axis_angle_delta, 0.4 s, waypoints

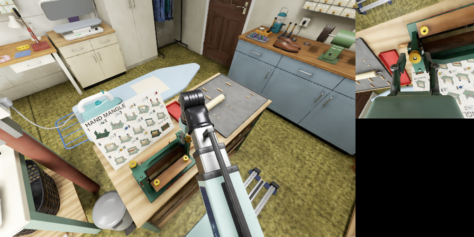R 268 471 216, 0 0 -100, -98 21 0, 43. Base. Head 50 50. Camera 4 229 778, 41 49 -77, 77 -64 0

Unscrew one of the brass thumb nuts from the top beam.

position: 0.0 0.0 -0.2; rotation: 0.65 0.76 0.01 0.5; gripper: 2.1
base: 0.0 0.0 0.0
